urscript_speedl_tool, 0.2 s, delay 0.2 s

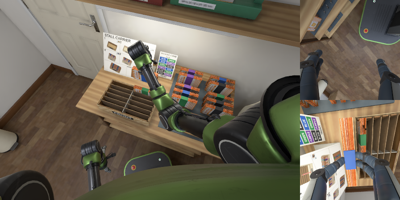R -33 660 559, 0 100 2, -35 2 -94, 20, tips 0 -18 145, 12 19 146, -12 19 146. L -277 918 59, -6 98 16, 35 17 -92, 126, tips 0 75 145, 12 -74 147, -12 -74 147. Base. Head -15 62. Camera 904, 0 89 47, 100 0 0

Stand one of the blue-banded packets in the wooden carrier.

speedl(in_tool([-0.205, 0.077, 0.002, -0.03, -0.04, -0.04]), a=5) # right
rq_move(244) # right
set_thumb([0.000, 0.000, 0.000]) # right
set_index([0.000, 0.000, 0.000]) # right
set_middle([0.000, 0.000, 0.000]) # right
speedl(in_tool([-0.002, 0.000, 0.001, 0.00, 0.00, 0.00]), a=5) # left
rq_move(0) # left
set_thumb([0.000, 0.000, 0.000]) # left
set_index([0.000, 0.000, 0.000]) # left
set_middle([0.000, 0.000, 0.000]) # left
set_base([0.000, 0.000, 0.00])
set_head([0.00, 0.00])
